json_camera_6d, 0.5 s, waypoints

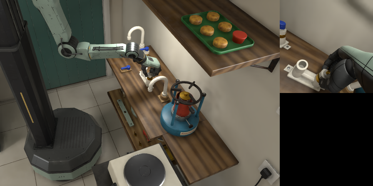R 62 -118 1571, -4 65 76, 95 -22 23, 25, tips 20 34 149, 31 78 150, 7 79 149, -14 52 67. Base. Camera 1899, 5 -69 -72
{"arm": {"position": [0.062, -0.118, 1.571], "rotation": [-0.314, -0.729, 0.609, 0.949, -0.215, 0.231], "gripper": 0.025, "thumb": [0.020, 0.034, 0.149], "index": [0.031, 0.078, 0.150], "middle": [0.007, 0.079, 0.149], "ring": [-0.014, 0.052, 0.067]}, "base": [0.000, 0.000, 0.000]}

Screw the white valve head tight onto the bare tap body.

{"arm": {"position": [0.069, -0.127, 1.582], "rotation": [-0.264, -0.718, 0.644, 0.963, -0.162, 0.214], "gripper": 0.011, "thumb": [0.021, 0.047, 0.145], "index": [0.029, 0.070, 0.148], "middle": [0.007, 0.073, 0.147], "ring": [-0.014, 0.052, 0.067]}, "base": [0.000, 0.000, -0.001]}
